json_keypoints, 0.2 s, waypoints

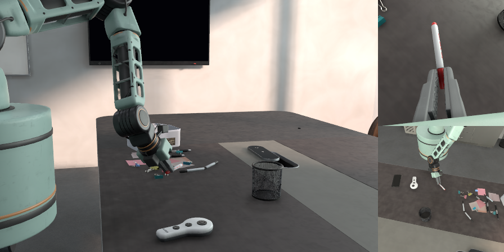R 167 -487 77, 36 -54 -76, -59 -76 25, 9. Camera -954 -270 429, 96 -23 -18, -23 -97 1
{"arm": {"points": [123.1, -422.7, 168.3, 175.1, -476.1, 73.2, 158.2, -497.9, 80.5]}}

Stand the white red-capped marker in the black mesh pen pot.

{"arm": {"points": [123.7, -441.2, 194.0, 167.5, -501.4, 99.4, 158.3, -517.3, 107.3]}}
